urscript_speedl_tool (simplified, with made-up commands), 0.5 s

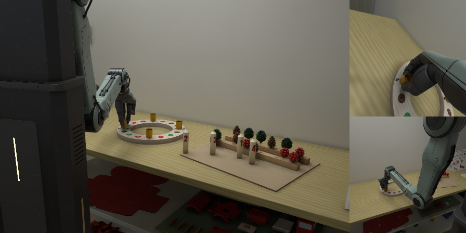R -233 450 1549, -1 100 0, 19 0 98, 20, tips 19 36 148, 31 76 150, 8 75 149, -13 50 68. Base. Camera 506, 0 26 96, 100 -1 0

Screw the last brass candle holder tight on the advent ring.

speedl(in_tool([0.002, 0.001, 0.000, 0.00, -0.01, 1.22]), a=5)
rq_move(243)
set_thumb([0.000, 0.000, 0.000])
set_index([0.000, 0.000, 0.000])
set_middle([0.000, 0.000, 0.000])
set_ring([0.000, 0.004, -0.001])
set_base([0.000, 0.000, 0.000])
